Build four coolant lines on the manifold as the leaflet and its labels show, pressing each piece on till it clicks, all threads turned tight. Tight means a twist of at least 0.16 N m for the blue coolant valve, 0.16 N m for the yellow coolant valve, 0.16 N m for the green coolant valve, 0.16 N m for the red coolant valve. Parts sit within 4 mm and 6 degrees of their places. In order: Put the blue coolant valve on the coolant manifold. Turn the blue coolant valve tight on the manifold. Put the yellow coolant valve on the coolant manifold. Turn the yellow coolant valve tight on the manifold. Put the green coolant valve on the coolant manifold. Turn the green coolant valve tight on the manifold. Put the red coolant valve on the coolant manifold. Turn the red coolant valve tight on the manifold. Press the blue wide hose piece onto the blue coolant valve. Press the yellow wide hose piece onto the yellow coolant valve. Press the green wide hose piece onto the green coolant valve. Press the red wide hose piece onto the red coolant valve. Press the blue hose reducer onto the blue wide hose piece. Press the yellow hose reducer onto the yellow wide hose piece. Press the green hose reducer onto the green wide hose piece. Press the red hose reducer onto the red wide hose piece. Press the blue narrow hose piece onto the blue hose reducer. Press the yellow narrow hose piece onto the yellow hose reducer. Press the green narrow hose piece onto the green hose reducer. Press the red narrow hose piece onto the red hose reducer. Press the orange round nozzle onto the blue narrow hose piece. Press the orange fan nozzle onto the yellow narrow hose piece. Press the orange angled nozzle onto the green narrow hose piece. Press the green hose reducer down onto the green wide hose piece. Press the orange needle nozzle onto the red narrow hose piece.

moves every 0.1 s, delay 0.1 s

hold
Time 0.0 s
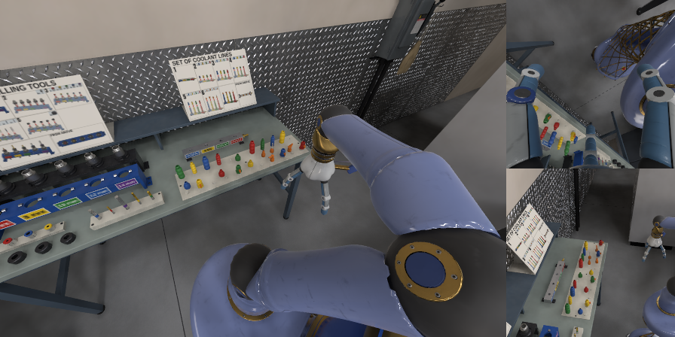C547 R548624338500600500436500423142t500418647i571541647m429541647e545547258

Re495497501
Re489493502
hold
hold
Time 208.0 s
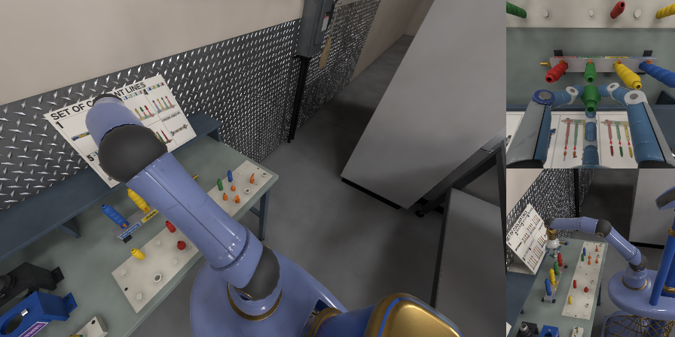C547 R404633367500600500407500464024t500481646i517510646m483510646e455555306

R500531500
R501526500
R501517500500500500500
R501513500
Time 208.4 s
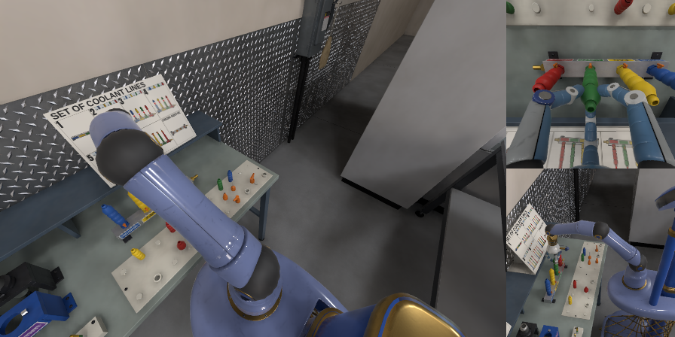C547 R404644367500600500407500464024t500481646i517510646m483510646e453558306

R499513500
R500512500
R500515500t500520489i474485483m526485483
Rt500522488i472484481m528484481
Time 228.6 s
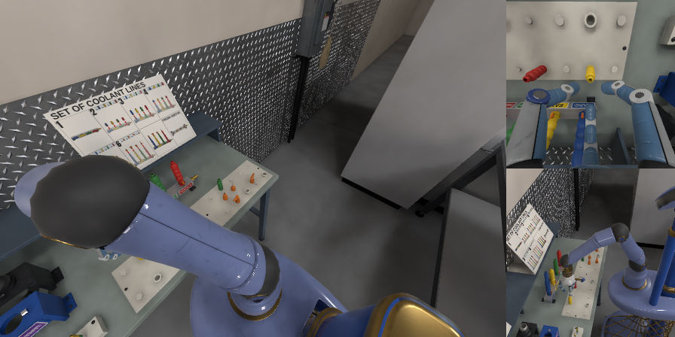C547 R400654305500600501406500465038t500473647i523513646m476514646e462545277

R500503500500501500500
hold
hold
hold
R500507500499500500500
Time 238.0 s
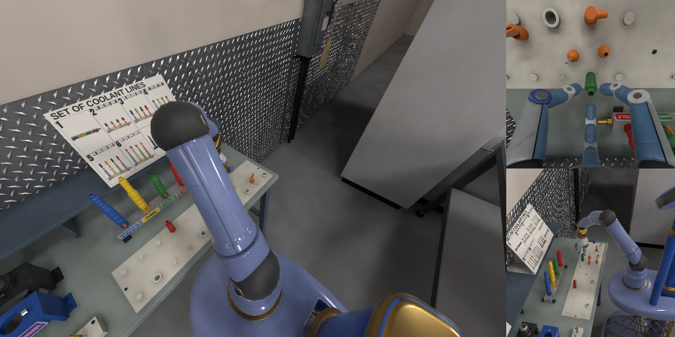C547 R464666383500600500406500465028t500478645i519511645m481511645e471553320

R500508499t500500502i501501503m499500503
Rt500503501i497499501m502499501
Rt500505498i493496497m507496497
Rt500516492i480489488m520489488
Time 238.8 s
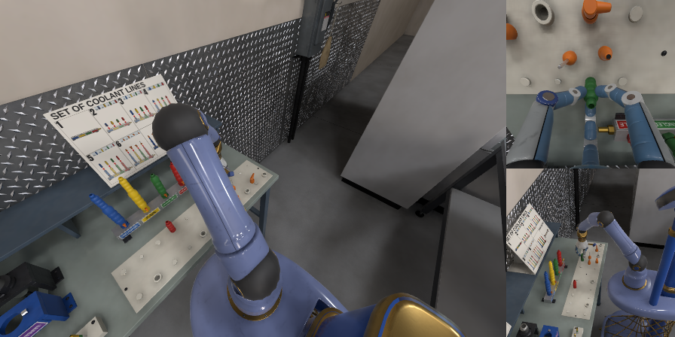C547 R464671383500600500406500465016t500485645i514508645m485508645e470555322

R500499500i470484478m530483478
R500493500t500523486i470484477
R500485500
R500472500e503490486
R499460500
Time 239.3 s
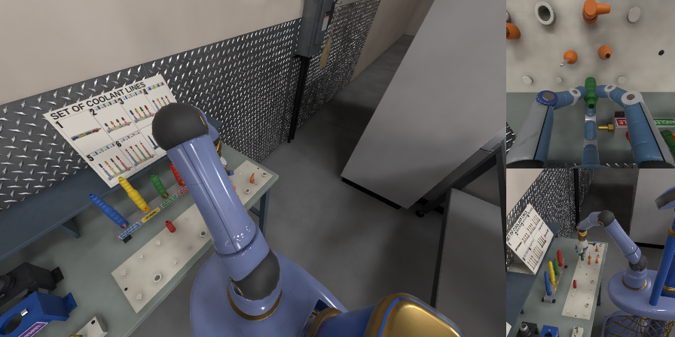C547 R464668383500600500406500465016t500485645i514508645m485508645e471553320

R489452497
R478451494
R464456490
R454463488
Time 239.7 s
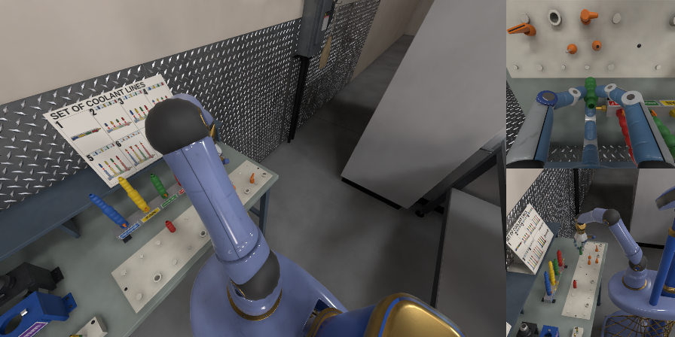C547 R459649382500600500406500465016t500485645i514508645m485508645e474547312

R449468487
R448469487
R448469487
R448469486e482506493
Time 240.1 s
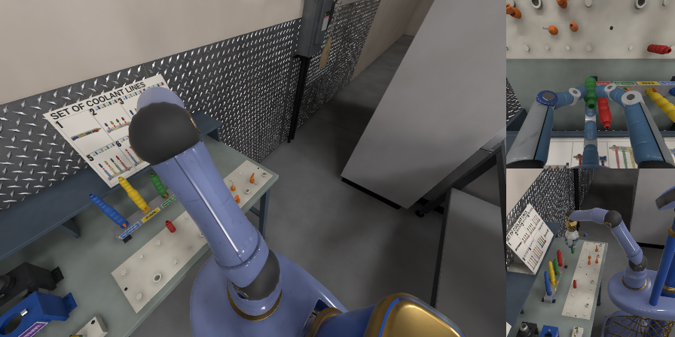C547 R440635377500600500406500465016t500485645i514508645m485508645e471546306

R447469486
R447469486500499500500
R453472488
R459476490
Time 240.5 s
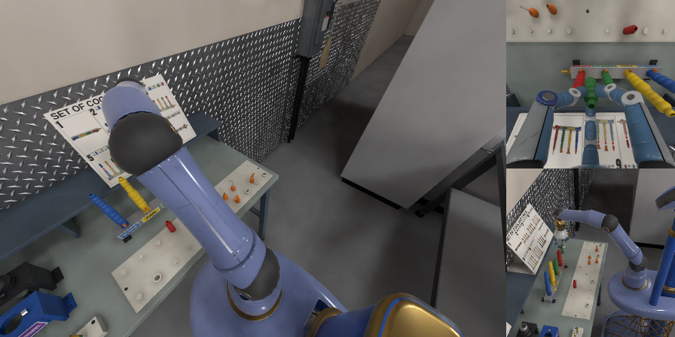C547 R418622371500600500406500465016t500485645i514508645m485508645e463549304

R469483493
R480489495
R491495498
R497498499
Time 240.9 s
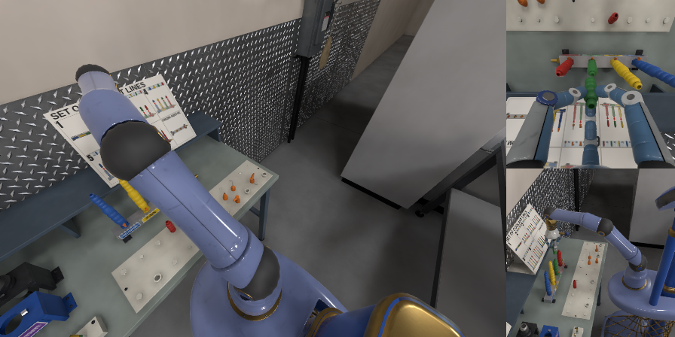C547 R405614367501600500407501464016t500485645i514508645m485509645e458554305

Rt500522487i469485477m530483477
hold
hold
R501508500499500501500
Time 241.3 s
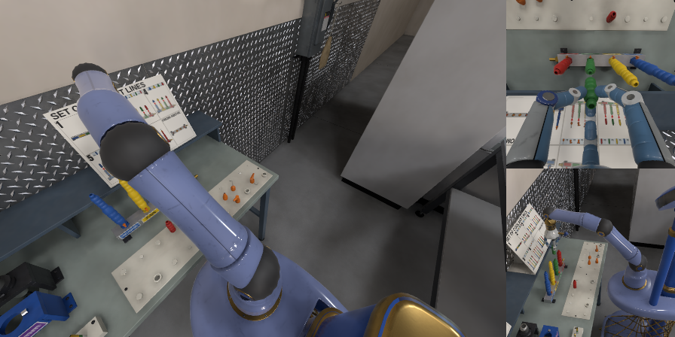C547 R404614367500600500407500464016t500485645i514508645m485508645e457554305

R501517500499500502500
R501526501
R501530500500500501500
R500526500
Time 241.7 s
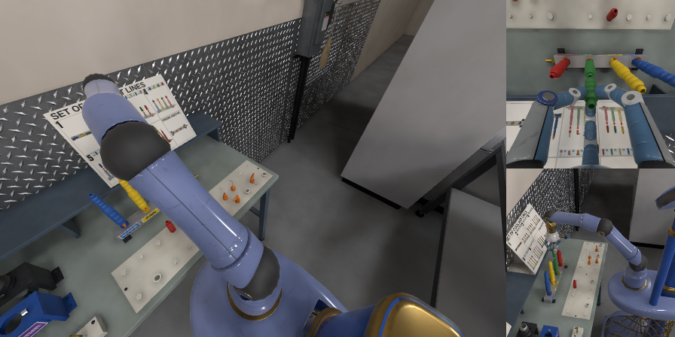C547 R404622367498600499407498464016t500485645i514508645m485508645e457554305

R500517500
R500512500
R501512499
R500512500
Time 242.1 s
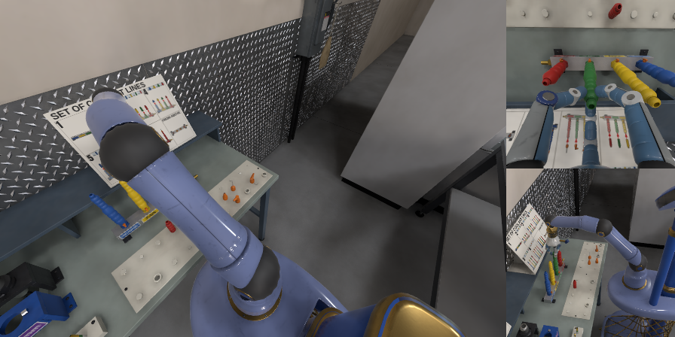C547 R404629367498600499407498464016t500485645i514508645m485509645e457554305

R500515500t500522487i468485477m531482476
Rt500524485i469482475
R499513500m532482475
hold
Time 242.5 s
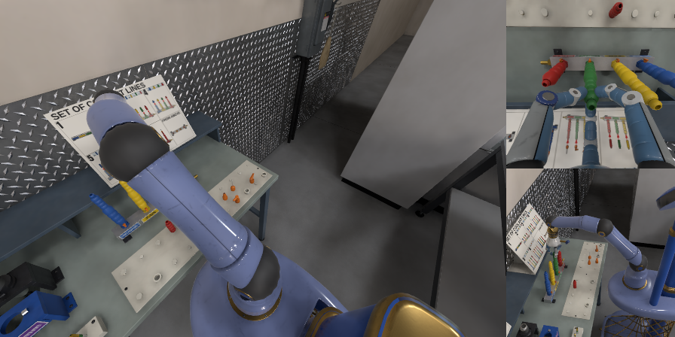C547 R404629367497600500407497464016t500486644i514508645m485509645e456554306

hold
R499509500
R499505501t500518490i475486483m525485483
R499503501t500507497i491495496m509494496
R500502500t500499500i499500500m500500501
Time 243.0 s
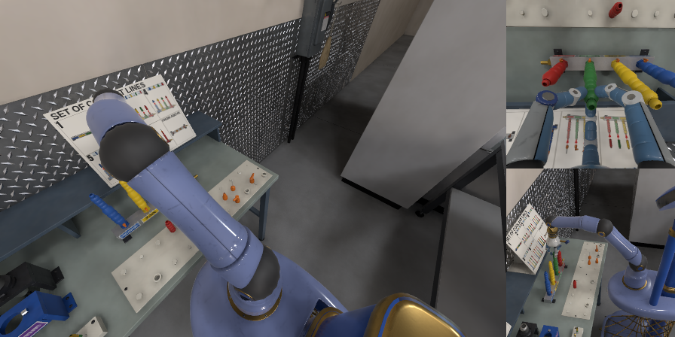C547 R404629367497600500407498464016t500486644i514507645m485509645e457554305

R500502500i500501500m499501500
Rt500499500i501501500
Rt500499499i501501499m499501499
R500500500
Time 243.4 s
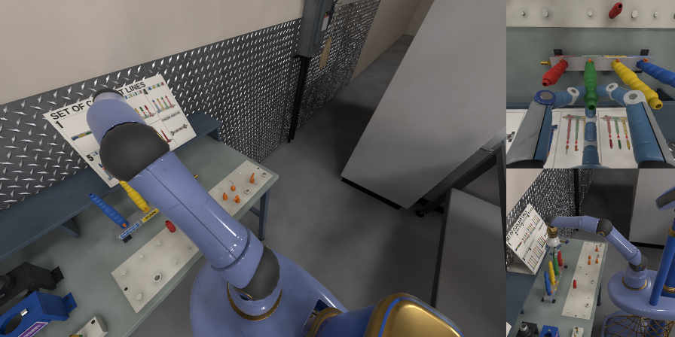C547 R405629367498600499407498464021t500483645i516509645m483510645e457554305

R500494500t500492500i506504500m494504500
R500485500t500490502i508505501m494504501
R503472498t500492502i506504501e503495496
R507465494i503502501m498501501
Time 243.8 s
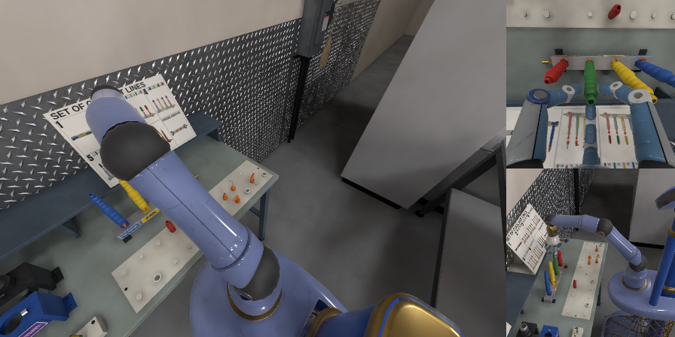C547 R405625367498600499407498464035t500475645i522513645m478513645e457554305

R520473481m499500501
R532490469
R533511461i500500501
R525529459500500499500
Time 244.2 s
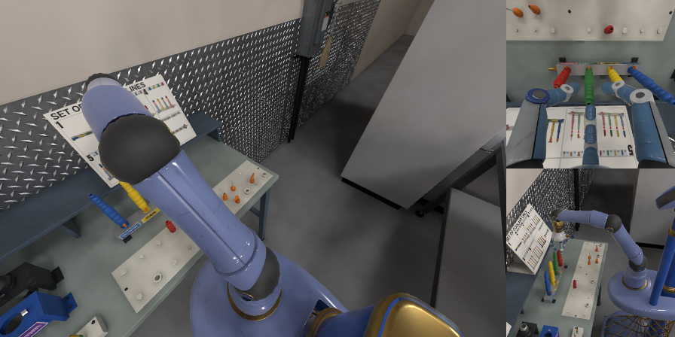C547 R414617358497600500407497465039t500473646i524514646m476514647e465546298

R515541461
R510545462500500498500
R508548463
R506548466
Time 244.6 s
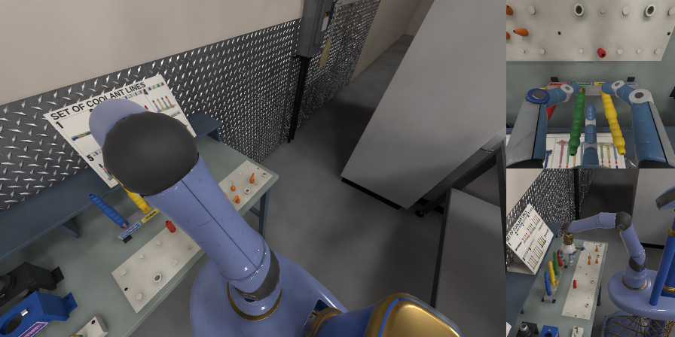C547 R420634342499600500406499465039t500473646i524514647m476514647e475540290

R504545473500500499500
R503541480e485506496
R502532489
R501520496
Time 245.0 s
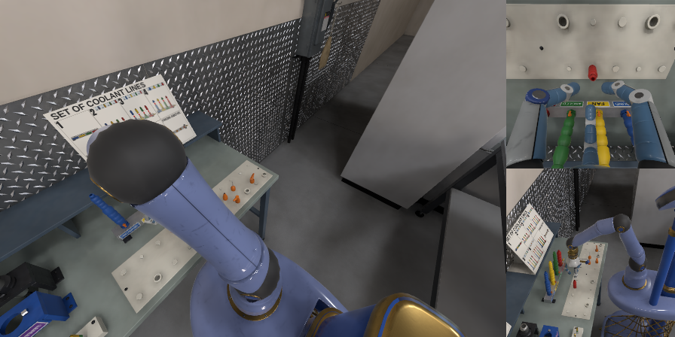C547 R422653332500600500406500465039t500473646i524514647m476513647e472541288

R501510499
R500503500
hold
hold
hold
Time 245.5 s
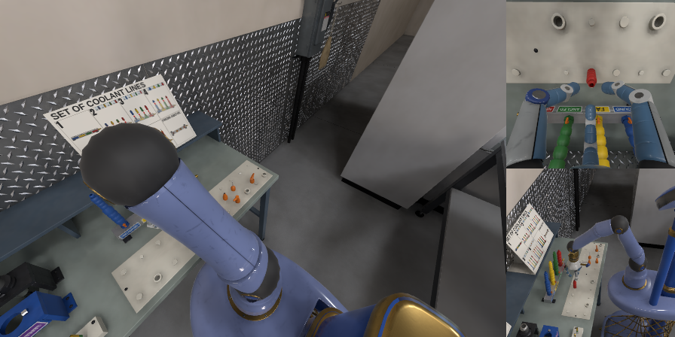C547 R422656331500600500406500465039t500473646i524514647m476513647e469542288

R499506500
R498515500t500502501i497498500m502499500
R498526499499500499500t500502500i496497499m504498499
R498531499t500510496i486492494m514492494
R499527500t500504500i496498500m503498500
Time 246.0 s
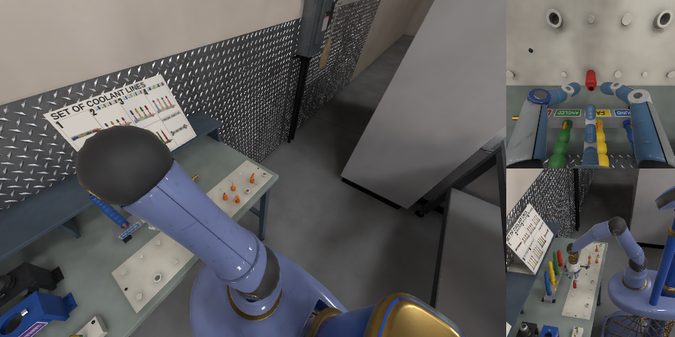C547 R422662331501600500406500465035t500474647i522512647m478513646e465545289

R500518500t500507501i498499501m505497501
R500509500t500505502i500500503m499501503
Rt500504501i497499501m502499501
Rt500502499i497498499m503498499
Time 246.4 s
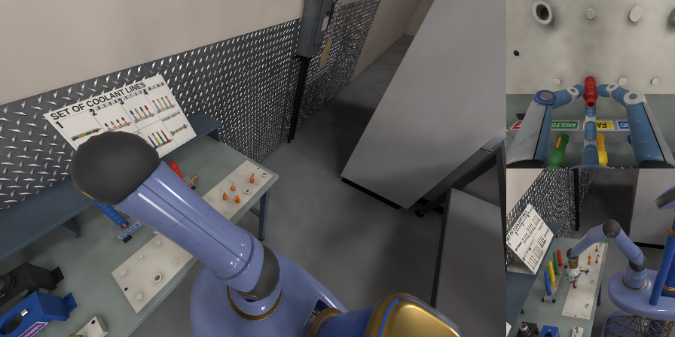C547 R421671331501600499406501465021t500482647i517510647m484509646e459548292

Rt500512493i484490490m516490490
Rt500521487i474485481m526485481
Rt500521488i474485481m526485481
Rt500522487i472484479m527485480
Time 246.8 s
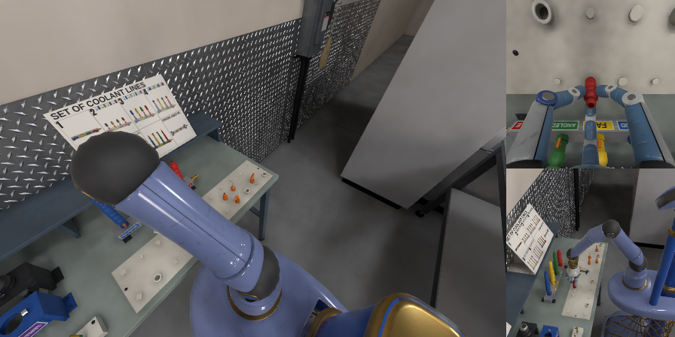C547 R421671331501600500406500465017t500484646i515509646m486508645e459548292

Rt500524486i470482477m530483478
R500498500t500524485i470482476m530483477
R500492500
R500483500
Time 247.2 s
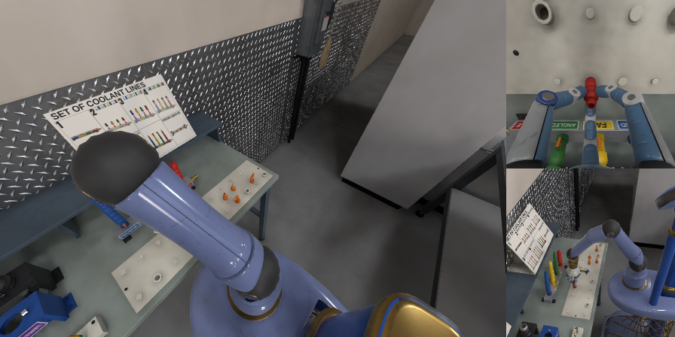C547 R421670331501600499406500465016t500484645i515509646m486508645e460548292

R500467500
R500453501
R500444509i469482475
R500442519
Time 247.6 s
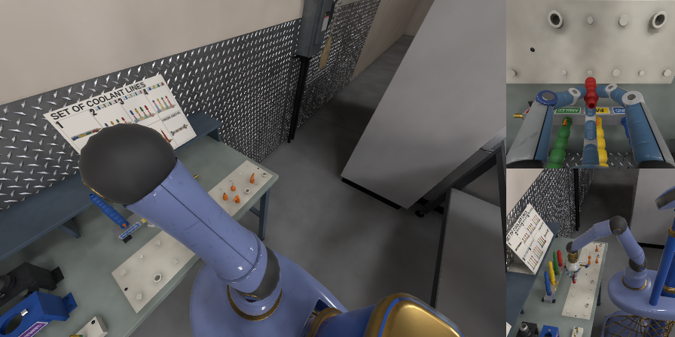C547 R421655331500600500406500465016t500485645i515509646m486508645e467543289

R499446533e510496502
R498453545
R497461554
R497466558
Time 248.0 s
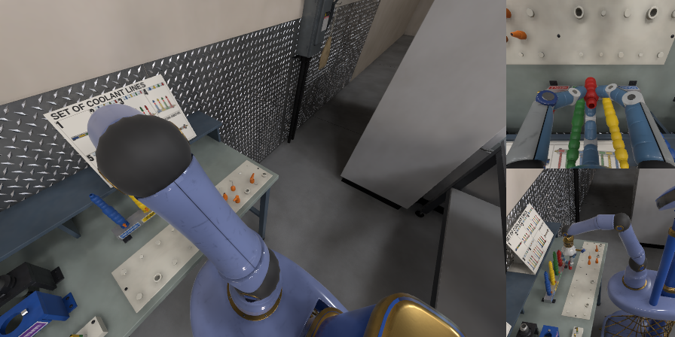C547 R420634346500600499406500465016t500485645i514509646m486508645e473541290

R498468561501501500500
R497470561
R498473556
R498476552m531483477
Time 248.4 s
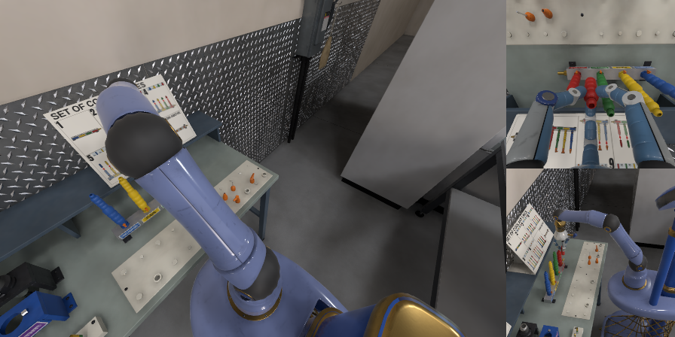C547 R419621370501600500406500465016t500485645i514509646m486508645e465547301

R499482539
R499489526
R499495512
hold
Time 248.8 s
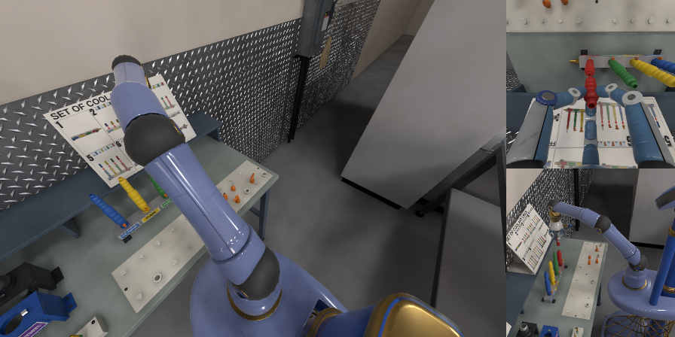C547 R419614384501600500406501465016t500485645i515509646m487508645e461556314

hold
hold
hold
R500508501499500501500t500524486m530484477
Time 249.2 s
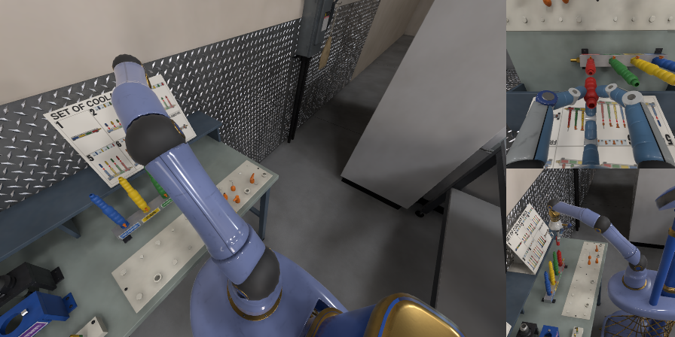C547 R418614385500600500406500465016t500485645i515509646m487508645e460557315

R500517501
R500526502499500501500
R500530501
R500526500m528482478
